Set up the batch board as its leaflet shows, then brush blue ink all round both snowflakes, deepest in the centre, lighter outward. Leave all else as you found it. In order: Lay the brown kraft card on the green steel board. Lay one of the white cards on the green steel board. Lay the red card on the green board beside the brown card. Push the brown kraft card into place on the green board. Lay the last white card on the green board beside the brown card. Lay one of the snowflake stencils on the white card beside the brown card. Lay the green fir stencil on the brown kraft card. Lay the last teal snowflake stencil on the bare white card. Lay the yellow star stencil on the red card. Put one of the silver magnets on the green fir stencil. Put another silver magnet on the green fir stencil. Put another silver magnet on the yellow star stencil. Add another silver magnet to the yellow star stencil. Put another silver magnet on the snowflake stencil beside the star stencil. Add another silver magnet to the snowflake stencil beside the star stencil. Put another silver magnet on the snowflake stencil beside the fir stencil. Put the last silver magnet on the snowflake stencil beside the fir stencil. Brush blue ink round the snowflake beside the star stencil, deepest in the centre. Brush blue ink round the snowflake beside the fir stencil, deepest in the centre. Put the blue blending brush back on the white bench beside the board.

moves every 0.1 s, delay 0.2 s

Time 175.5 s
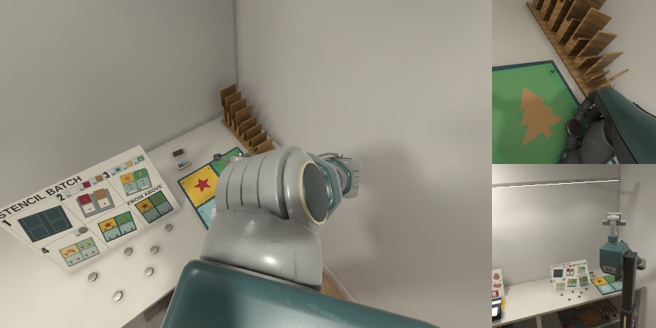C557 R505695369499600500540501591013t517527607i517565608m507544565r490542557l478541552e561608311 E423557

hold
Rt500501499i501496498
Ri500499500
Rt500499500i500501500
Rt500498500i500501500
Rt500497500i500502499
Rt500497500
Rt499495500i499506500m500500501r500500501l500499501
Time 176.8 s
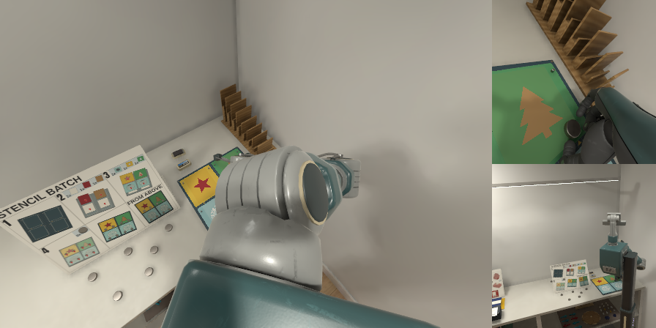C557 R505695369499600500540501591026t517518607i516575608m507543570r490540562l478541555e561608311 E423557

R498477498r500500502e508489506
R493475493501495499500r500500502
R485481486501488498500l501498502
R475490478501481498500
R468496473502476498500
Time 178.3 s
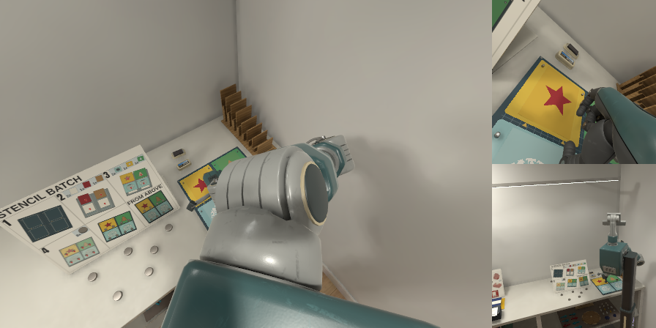C557 R470685340505599511448494585026t517518607i516575608m507543574r490540566l479539559e556603323 E423557

R465499470502472498500
R465499470502473497500
R465499470502473497500
R466500469501472497500
R466500469501472498500
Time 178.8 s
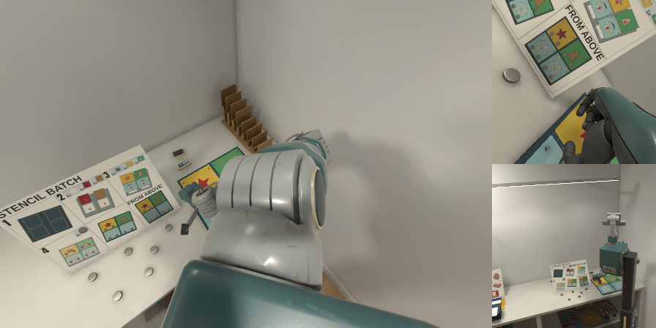C557 R452685325503599517414494551026t517518607i516575608m507543574r490540566l479539559e545605329 E423557

R466499470501473498500
R468499472502475498500
R471499474502477498500
R477500479501481498500
R483499485500486498500
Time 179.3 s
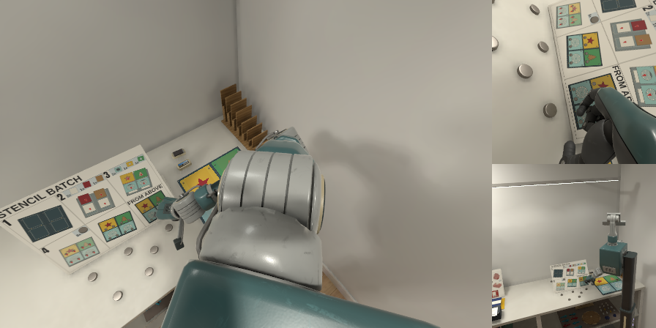C557 R435685311499598521400498506026t517518607i516575608m507543574r490540566l479539559e531608333 E423557

R492499492500493499500
R498499496
hold
hold
hold
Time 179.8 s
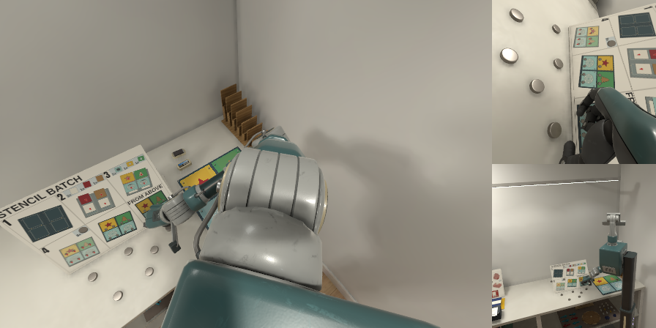C557 R429685306498598521401500490026t517518607i516575608m507543574r490540566l479539559e523608335 E423557

hold
hold
R501500499
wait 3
R501510498
R500520498
R501524498e497508493
R500521499
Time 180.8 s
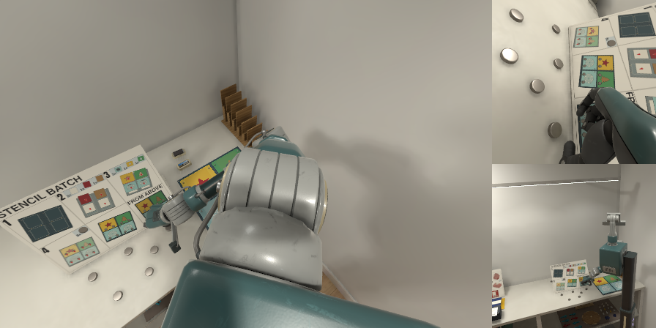C557 R429686306497598521401500490026t517518607i516575608m507543574r490540566l479539559e523609335 E423557

R500517499
R500514499
hold
R501503499
hold
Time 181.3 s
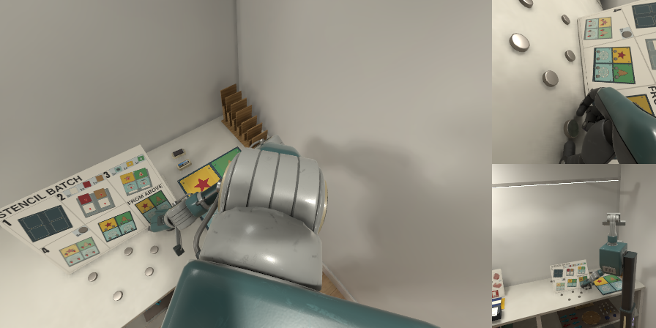C557 R429696305498598521401500490026t517518607i516575608m507543574r490540566l479539559e522613331 E423557

hold
Rt500503500i500497500
Rt500505500i500495500
hold
Ri500495500
Ri500495501
hold
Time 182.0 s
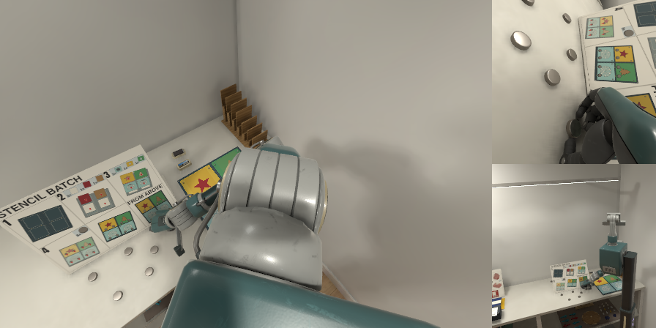C557 R429697305497598521401500490021t517521607i517572607m507543574r490540566l479539559e522614330 E423557

Rt501503500i501495501
Rt501504500i501495500
Ri501495500
Rt500500499i500499499
Rt500502498i500497498m500500498r500500498l500501499
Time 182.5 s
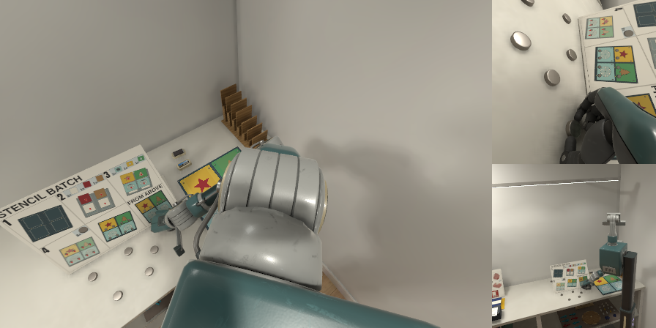C557 R429697305497598521401499490014t517525607i518565608m507543574r490540566l479539559e522614330 E423557

Rt500503498m500500497r500500497l501500497
R501498499t500503499i500497499m500500497l501500497
R501487499t500501500m500500497r500500497l500500497
R501474499m500500497
R504467502500502500500r500501498l500501499
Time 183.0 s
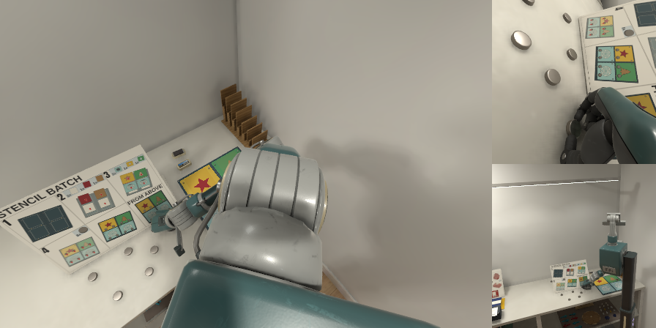C557 R429697305498598521401500490013t517526606i518564607m507543572r490540564l479539557e522614330 E423557

R510468507500506500500
R522477518500513500500
R532488527500520500500
R541496534500524500500r500501499
R543498536500526500500t500502499m500501499l500500499e532482503
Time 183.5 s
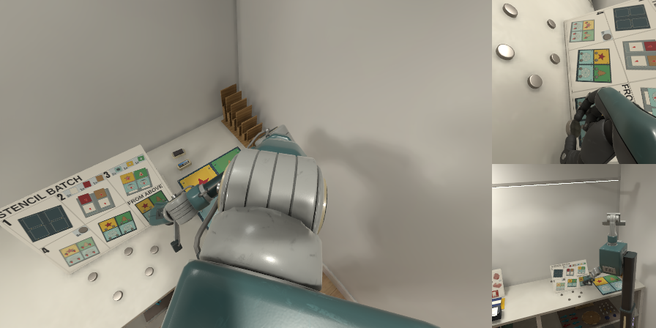C557 R433684309499598521400500499013t518526606i518565608m507543568r490541561l479540555e527607336 E423557

R544499538500527500500i501496499m500501498r499501498e529480504
R543499538500528500500t500503499i501495499l500501498e527481502
R544499538501528500500t499503499m500500498r500500498e525481501
R544499538501527500500m500500498
R544499538500527500500r500501498l500500499
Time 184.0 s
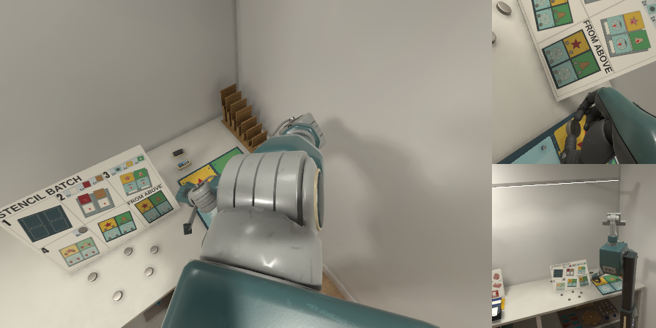C557 R452683325507598519407500538013t518527606i518565608m507544567r490542560l478540554e542598337 E423557

R544500539500527500500
R544499539500527500500
R543500538501527499500e516486498
R538505534501524499500e512492496
R531511527500520499500e508501494
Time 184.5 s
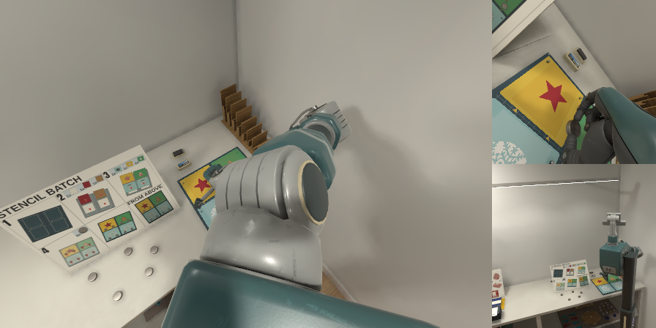C557 R477682347515598512439500579013t517527607i518565608m507544565r490543557l478541552e553589336 E423557

R520518517500513500500e504510491
R509521507t500502499e499515492
R501514501t500501499m500500501r500499501
R499505499t500500499i500496498l501500501
R499500499m500500502r500499502l501500502
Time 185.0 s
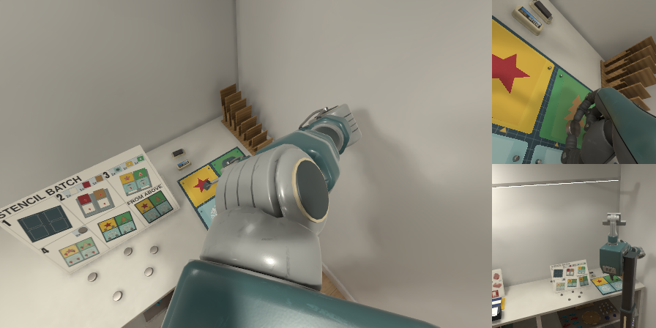C557 R490687358518598507464500593013t517527607i518565609m507544565r490543557l478541552e557589333 E423557

hold
Rm500500502r500500502
R499503499
R498509499
R498512498
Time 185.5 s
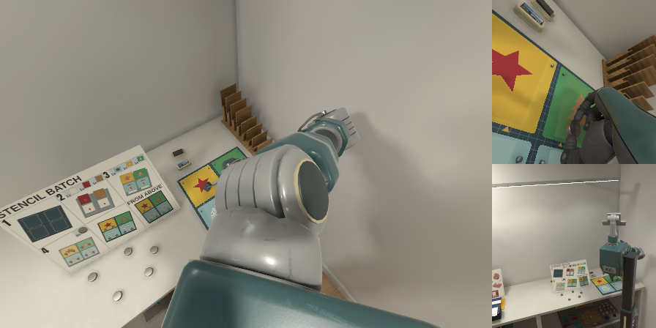C557 R491690358518598507464500593013t517526607i517564608m507544567r490542559l479541554e556591333 E423557

R499511498
R499507499
hold
hold
hold
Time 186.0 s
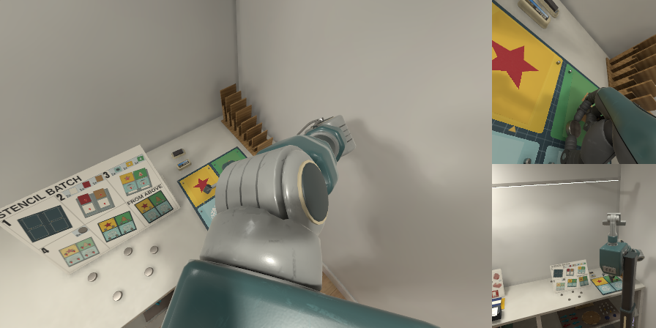C557 R490695358518598508464500593013t517526607i518564608m507544568r490542560l479541554e555595331 E423557

hold
Ri501497499
Ri500499500
Rt500499500i500501500
Rt500498500i500501500
Rt500497500i500502499
Rt500497500i500502499
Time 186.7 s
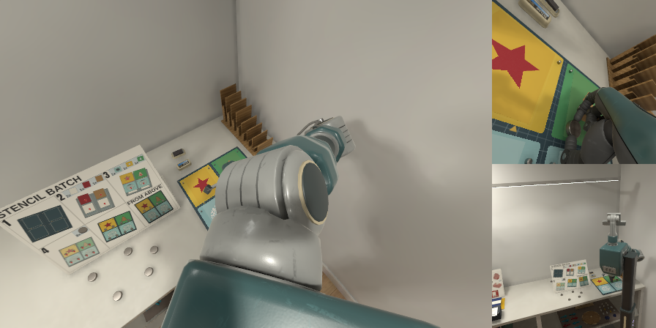C557 R490695358518598507464500593014t517526607i517565609m507544568r490542560l479541554e555595330 E423557

Rt499495500i499507500m500500501r500500501l500500501
Rt499494500i499509500m500499504r500499503l500499502
Rt499497500i499507500m500499505r500498503l500498503
Rt500499500r500499503l501498503
R500498499m500500503r500500502
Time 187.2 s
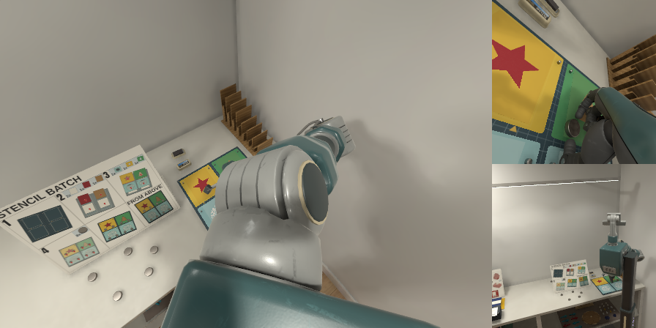C557 R490695358518598508464500593024t516520607i517572608m507544569r490541561l478541555e555595330 E423557

R500488499r500500502l500500502
R498477497
R491475489500499500500r500500501
R482480480499496501500e496495506
R471489468498494502500e491508501
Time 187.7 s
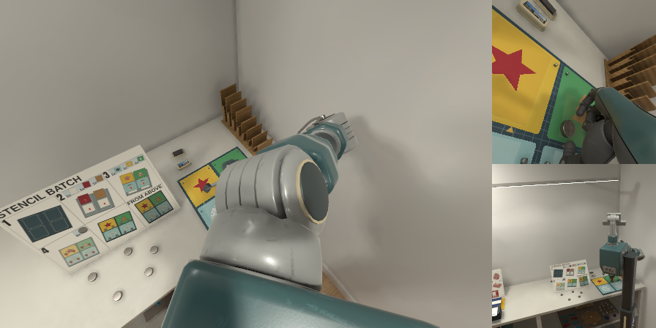C557 R490691358518598507464500593026t516519607i516576608m507543574r490540565l478539559e556592332 E423557

R462496459498492502500e486520496
R457500453498491503500e483530490
R456500452498490503500e482532487
R456500451498490503500e480532485
R456499451498490503500e477531484
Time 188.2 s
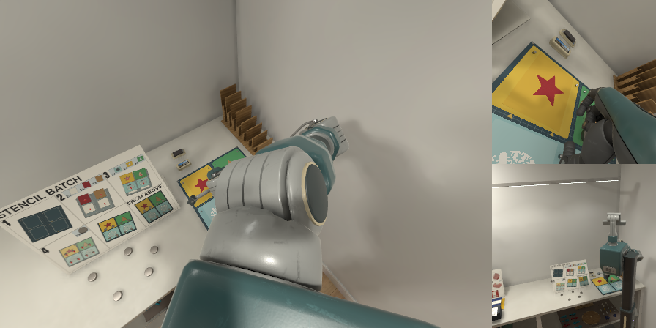C557 R475685342514599507454501589026t516519607i516576608m507543574r490540566l478539559e552598331 E423557

R456499452497491503500e475531483
R457500452497491503500e474530482
R456500452497490504500e472528480
R456500452498490504500e470526479
R456500452498490503500e468524479
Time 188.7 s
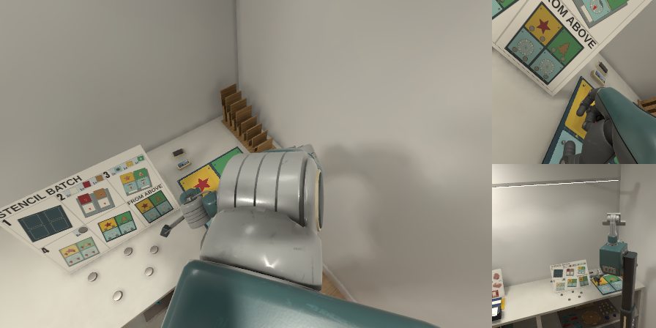C557 R452685318508600505440501580026t516519607i516576608m507543574r490540566l478539559e540615322 E423557

R457500453498491503500e466522478
R459499455497491503500e468518479
R463499459498492503500e471514480
R471499467498493503500e476510485
R480500476499495502500
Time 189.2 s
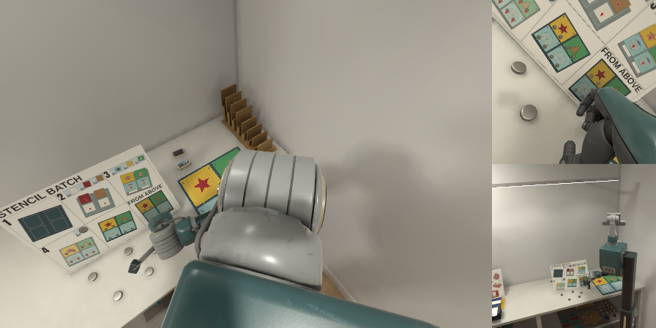C557 R430685295503600502427501568026t516519607i516576608m507543574r490540566l478539559e523627311 E423557

R490500487
hold
hold
hold
hold
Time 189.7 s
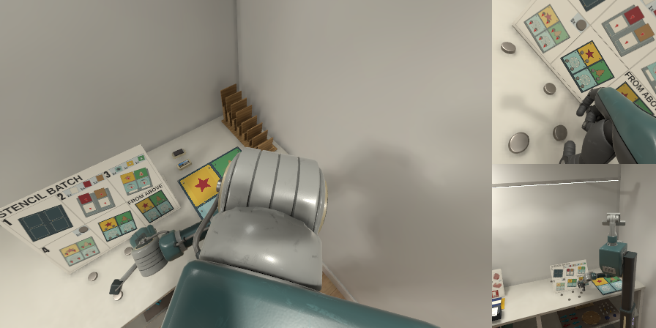C557 R420685285500600500422500563026t516519607i516576608m507543574r490540566l478539559e515630306 E423557

R500510500
R500520500
R500524499
R500521499
R500517499
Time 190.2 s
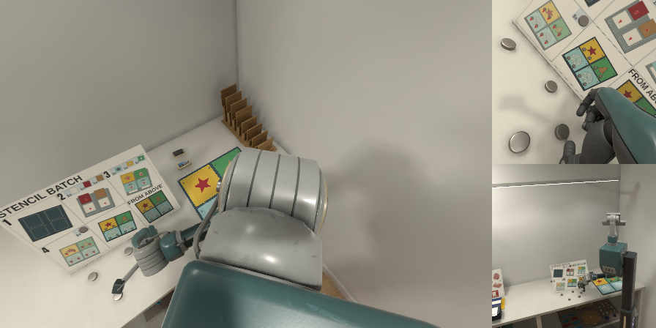C557 R420689285500600500422500563026t516519607i516576608m507543574r490540566l478539559e515630305 E423557

R500513499
R500507499
R501503499
hold
hold
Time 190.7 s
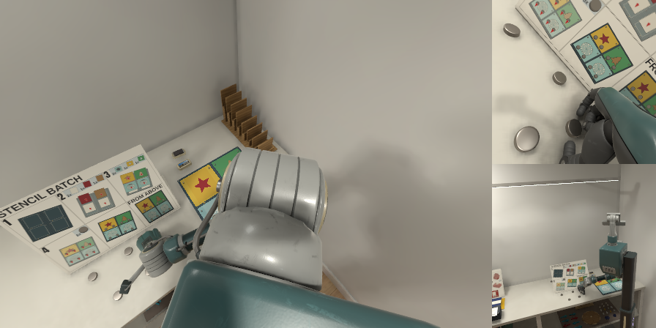C557 R420697285500600500422500563026t516519607i516576608m507543574r490540566l478539559e514631303 E423557

Rt500505500i500495500
hold
Ri501495500
Ri500495500
Ri500495500
Rt501501500i501495500
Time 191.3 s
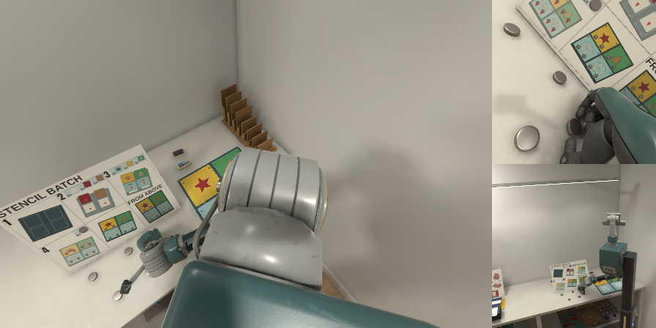C557 R420697285500600500422500563019t516523607i517571607m507543574r490540566l478539559e515631303 E423557

Rt501503500i501495500
Rt501504500i501495500
Rt500501500i499500500
Rt500502499i500498499m500500499r500500499l501500499
Rt500503498i500497498m500500497r500500497l501500497
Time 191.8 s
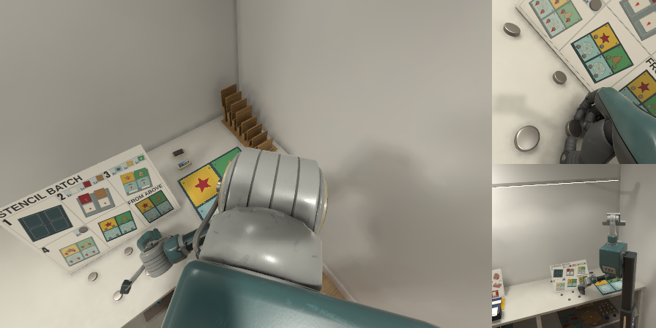C557 R420697285500600500422500563014t517525607i518564608m507543574r490540566l478539559e515631303 E423557

hold
R500492499t500503499i501495498m500500497r500500497l501500497
R500479499i501495499m500500497r500500497l500500498e501497508
R503469502500501500500m500500497l500500498e504495511
R508466507500504500500m500500497r500500497l500501498e508495511
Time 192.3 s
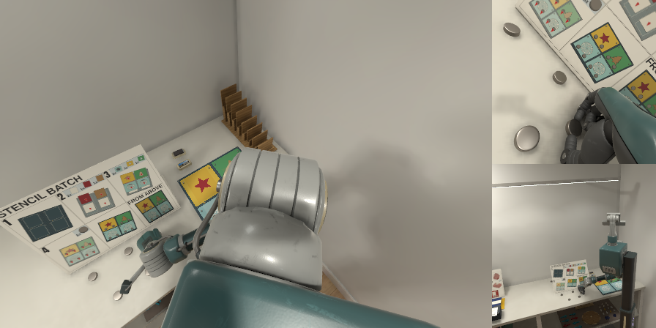C557 R420697285500600500422500563013t517527606i518565607m507543571r490540563l479539557e515631303 E423557

R518473518500510500500e516494510
R530484532500516500500m500500497r500501498l500501498e526492511
R539494543500521500500e533490511
R543498548500524500500e536489510
R544499549500525500500m500501499r499501499l500501499e534488508
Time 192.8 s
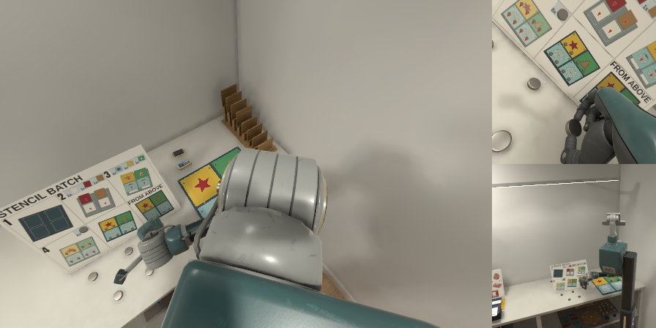C557 R427683292500600500431500572012t517527607i518565608m507543567r490540559l479540553e521629308 E423557

R544499549500525500500e533487507
R544498549500525500500e531486507
R544498549501525500500e529485506
R543498549501525500500e526485504
R544499549500525500500e524486503
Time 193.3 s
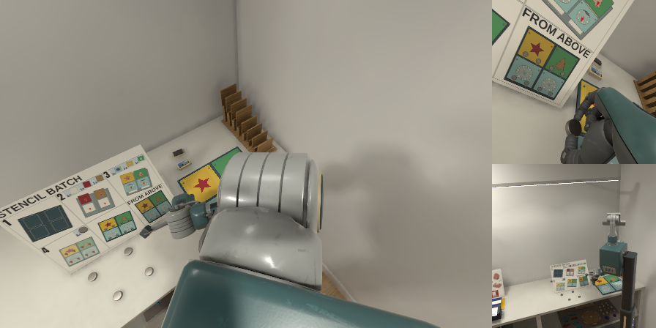C557 R448683317499600499467501594013t517527607i518565608m507544565r490542558l478541552e538622312 E423557

R541502547500523499500e520489501
R537506541501521499500e514492500
R526513530501516500500
R514520516
R505520505500503499500
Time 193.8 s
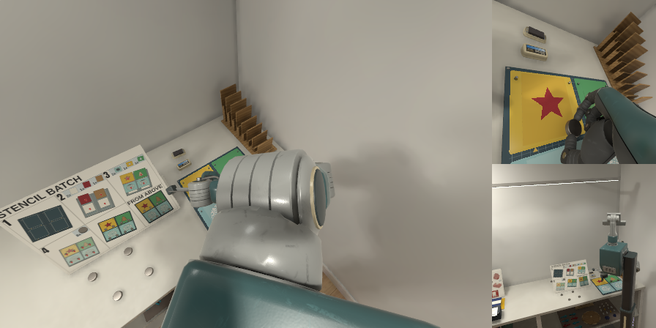C557 R469683341499600500508500600013t517527607i518565608m507544565r490542558l478541552e549616313 E423557

hold
hold
hold
hold
R500500499
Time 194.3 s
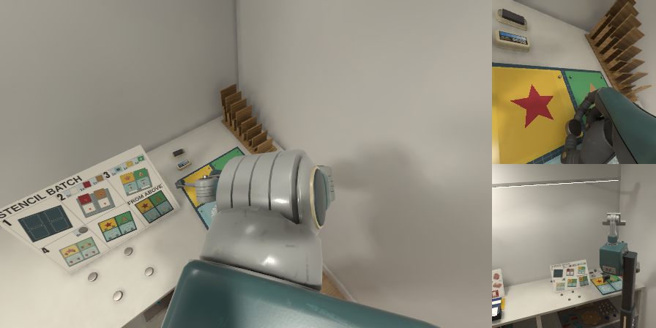C557 R473690345500600500516500599013t517527607i518565608m507544565r490542558l478541552e549617311 E423557

R500501499
R499506499
R498511499
R498512499
R499510499
hold
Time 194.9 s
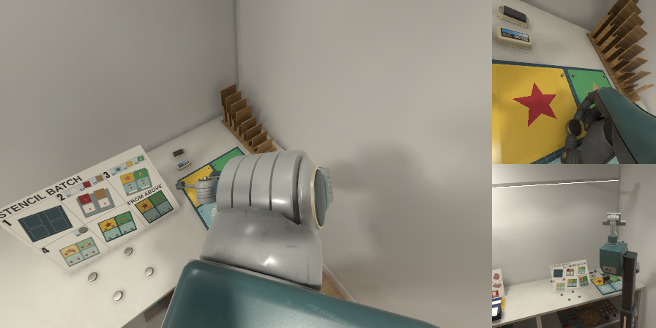C557 R473693346500600500516500599013t517527607i518565608m507544565r490542558l478541552e548618310 E423557

hold
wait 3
Rt499501500i500497499
Rt499500500i500499500
R500500499t500499500i500501500
Rt500498500i500502500
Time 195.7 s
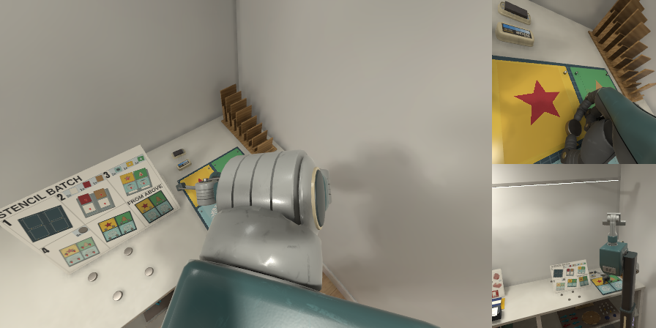C557 R473695345500600500516500599013t517527607i518565608m507544565r490542558l478541552e547619310 E423557

Rt500497499i500502499
Rt500497499i500503499
Rt499492500i499508499m500499504r500500502l500499502
Rt499494500m500500506r500500504l500499503
Rm500499507r500499503
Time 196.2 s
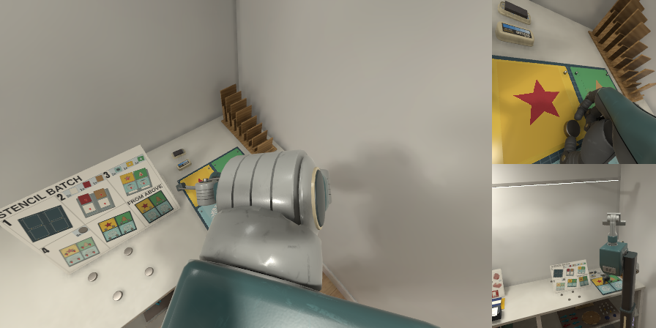C557 R473695345500600500516500599018t517524606i517568608m507544565r490542558l478541552e547619310 E423557

Rm500500505r500500502l501498503
R500493499r500500502l501498503
R500480499t500501500m500500502r500500502l501499503
R496474493501496500500r500500502e506492509
R489477483501490499500r500500502e503493510
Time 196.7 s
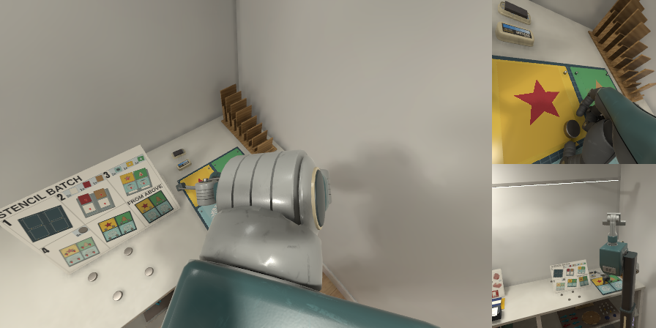C557 R473695345500600500516500599027t516518606i516575607m507543573r490541561l478539556e547619310 E423557

R480487471502483498500r500500502l500500501e497497507
R471494462502476498500l500500501e491502505
R466499455503472497500e487505504
R465500453503471497500r500499501e484506504
R465499453503471497500e482506504
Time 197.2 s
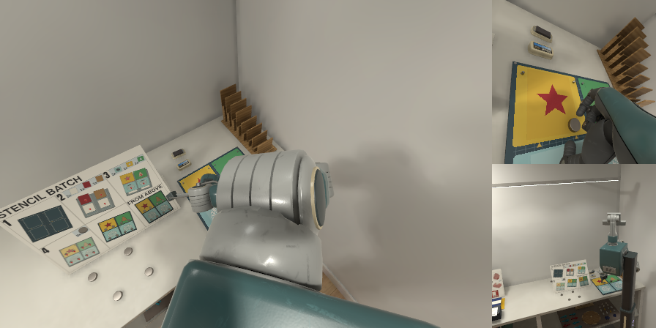C557 R465686336502600502494498600026t516519606i516575607m507543574r490541565l478538559e547617313 E423557

R465500454502471497500e480507504
R464500456502471497500e477508504
R462500459502471497500
R459499462502471498500
R457499466502471498500
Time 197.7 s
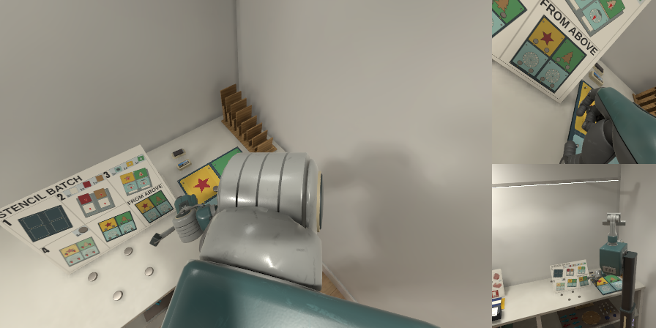C557 R447685314504600509446495584026t516519606i516575607m507543574r490540566l478539559e537621314 E423557

R454499469503470497500
R452500473503470497500
R450499475502471497500e457499509
R450499476502471498500e455496509
R451499477502472498500
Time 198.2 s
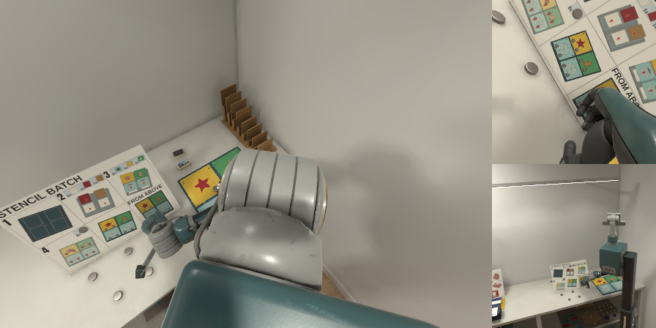C557 R425685297503599516411495545026t516519606i516575607m507543574r490540566l478539559e519625316 E423557

R455499477502473498500
R461498480501477498500
R470498485501482498500
R482499491500489499500
R492499496500495500500
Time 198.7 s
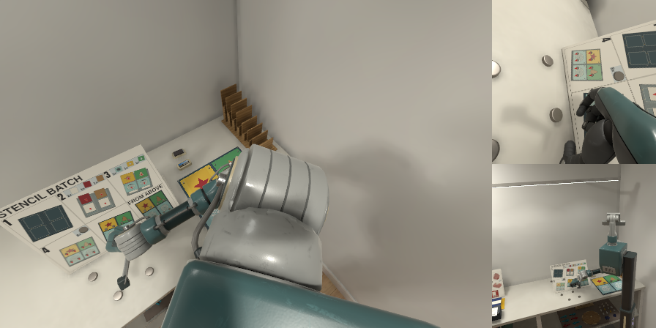C557 R401685287498598521400499500026t516519606i516575607m507543574r490540566l478539559e498623318 E423557

hold
R501499499
hold
R501502499
R500510499
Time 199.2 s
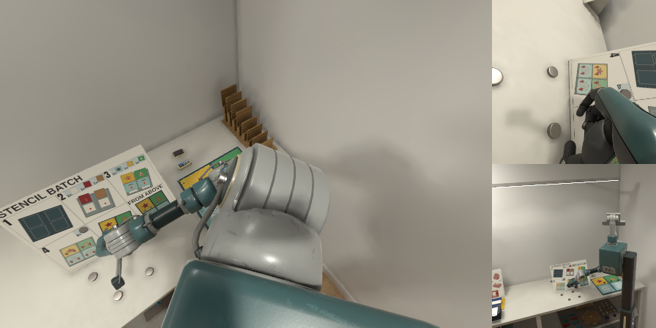C557 R396685284497598521401500489026t516519606i516575607m507543574r490540566l478539559e493622318 E423557

R501519498
R501523498
R501521499
R500518499
R501514499
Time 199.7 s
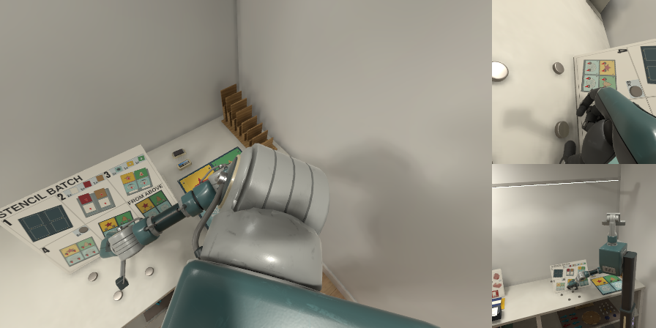C557 R396691284497598521401500489026t516519606i516575607m507543574r490540566l478539559e493623316 E423557

R501508499
hold
hold
Rt500502500i500497500
Rt501505500i501495500
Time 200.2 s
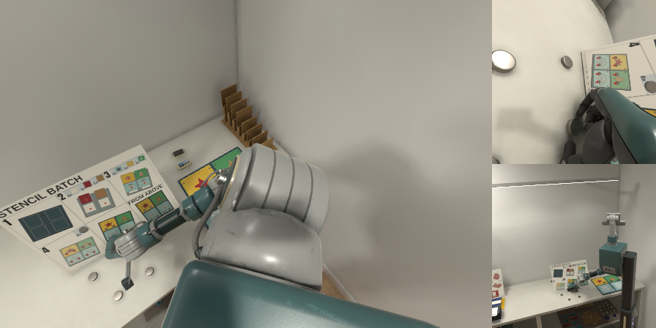C557 R396697284497598521401499490026t516519606i516575607m507543574r490540566l478539559e493624313 E423557

hold
Ri501495500
Ri500496501
Rt500501500i500496501
Rt500502500i500495500
Rt500504500i500495500
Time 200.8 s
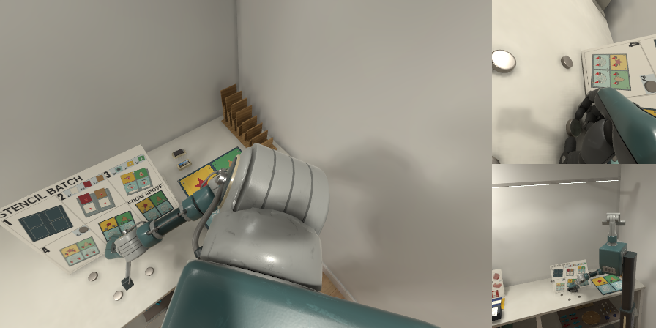C557 R396697284497598521401499490017t517524606i517568607m507543574r490540566l478539559e493624313 E423557

Ri501495500
Rt500501499i500499499
Rt501503498i501497498m500500497r500500497l501501498
hold
R500497499t501504499i501495499m500500497r500500497l501501497
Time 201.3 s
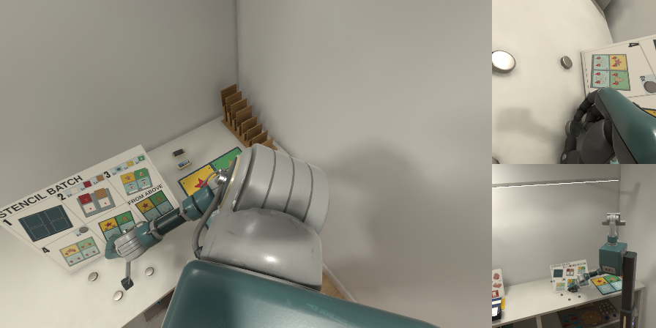C557 R396697284497598521401499490014t517525607i518564608m507543574r490540566l478539559e493624314 E423557

R500486499t500503499m500500497r500500497
R501473499m500500497l500500498
R508465502500503500500m500500497r500500497l500500498e506492516
R518467506500507500500e514493517
R535479512500513500500m500500497r500501498l500501498
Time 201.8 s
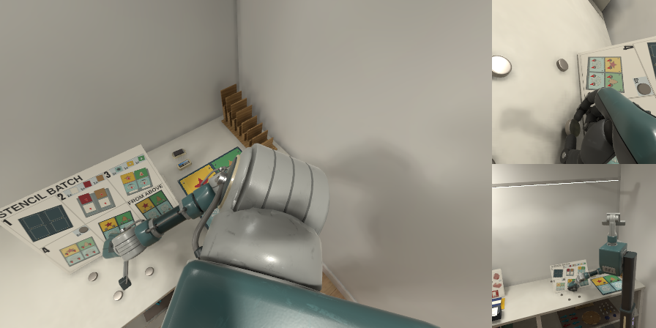C557 R396692284497598521401499490012t518527607i518565608m507543569r490540561l479540555e493624315 E423557

R549491518500519500500
R559498524500523500500
R560499528500525500500t499502499m500501499r500501499l500501499
R559499533500526500500e546491509
R555499538501526499500e543486511
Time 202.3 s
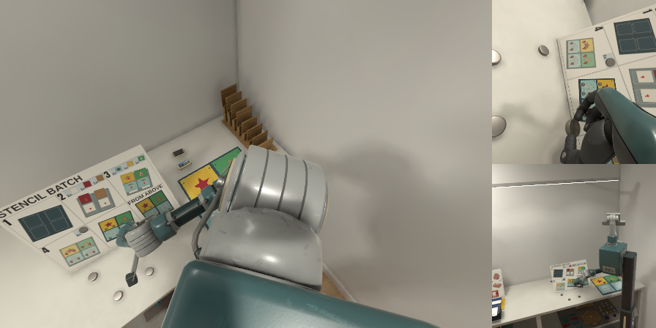C557 R415683292502598520401499514012t518527607i518565608m507543565r490541559l478541553e509622321 E423557

R550499544501526499500e539483513
R546499548500525500500e535481513
R542499553500525500500e531478515
R539500555501524500500e526477514
R533504551501522500500
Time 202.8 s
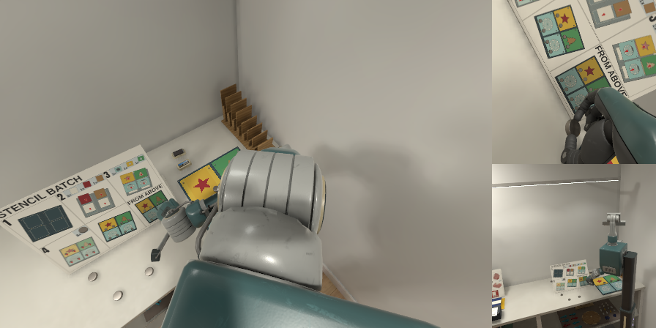C557 R442682312511598517417500555013t517527607i518565608m507544565r490542558l478541552e530615326 E423557

R528509542501518499500
R518517527500512499500
R508521512
R502516502
R500506499501500500500
